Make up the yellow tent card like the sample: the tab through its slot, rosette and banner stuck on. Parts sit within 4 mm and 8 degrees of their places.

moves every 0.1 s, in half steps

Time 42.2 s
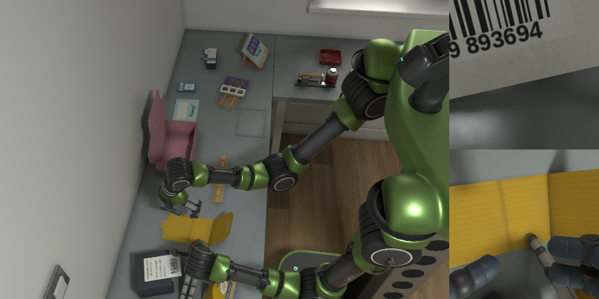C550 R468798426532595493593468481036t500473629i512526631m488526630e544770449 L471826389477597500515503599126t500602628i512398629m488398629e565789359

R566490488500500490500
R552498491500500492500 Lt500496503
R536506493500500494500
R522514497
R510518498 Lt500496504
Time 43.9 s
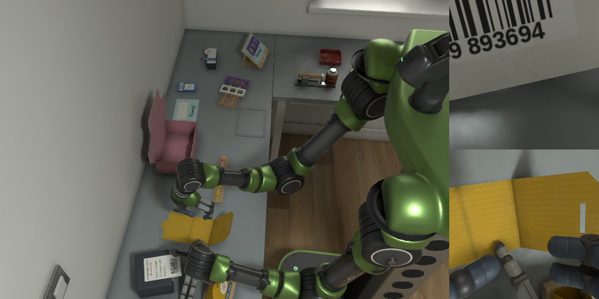C550 R477796424536593492591463480036t500473629i512526631m488526630e549774448 L471826389477597500515503599126t500603627i512398629m488398629e565789359

R424468516502502508500
R401498522502502510500
R395526523502500510500
R399552522502500512500 Lt500494505
R409570520502500514500 Lt500493506
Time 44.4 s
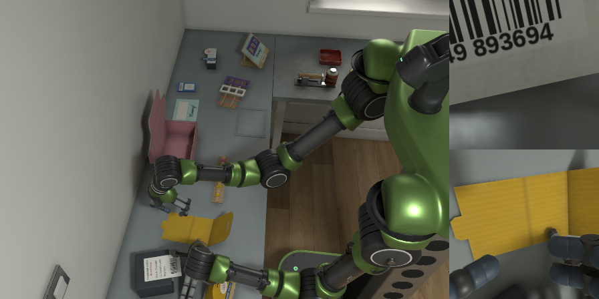C550 R456800428530595493593470479036t500473629i512526631m488526630e537764449 L471826388477597500515504599126t500605625i512398629m488398629e565789359

R428586516504500514500
R444594513504500514500
R460588509502500514500 Lt500494505
R472572507502500512500
R486546504
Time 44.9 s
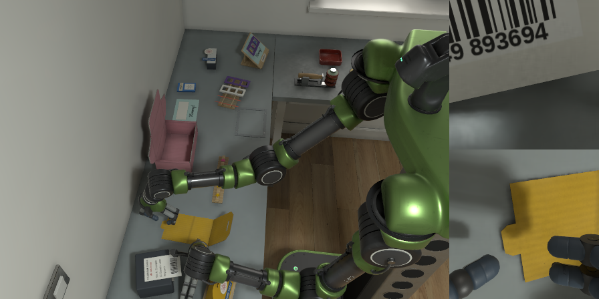C550 R444818431521598495595478478036t500473629i512526631m488526630e534761449 L471826388477597500515504599126t500604626i512398629m488398629e565789359

Lt500493506
R500506500
hold
hold
R504510500
R504520500
